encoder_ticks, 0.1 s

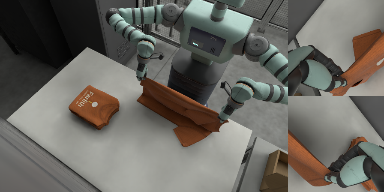R joints 71 73 -53 131 112 -109 108, 397 -195 198, -31 0 -95, 95 0 -31, 0, tips 14 30 105, 18 42 106, 4 41 105. L joints 65 79 -47 131 111 -104 99, 398 234 198, -31 -1 -95, -95 0 31, 0, tips 13 -30 105, 18 -42 105, 3 -41 105. Torso joints 257. Base. Camera 947 128 1028, -46 -27 -85, -52 85 2
2861,2873,1445,3537,3320,810,3282,0,14,30,105,18,42,106,4,41,105,2784,2952,1509,3538,3308,863,3180,0,13,-30,105,18,-42,105,3,-41,105,257,0,0,2048

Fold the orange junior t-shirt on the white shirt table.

2864,2883,1441,3558,3333,810,3297,0,19,70,80,14,16,90,4,29,97,2784,2967,1509,3557,3324,865,3188,0,19,-71,80,15,-16,89,5,-28,97,257,0,0,2048
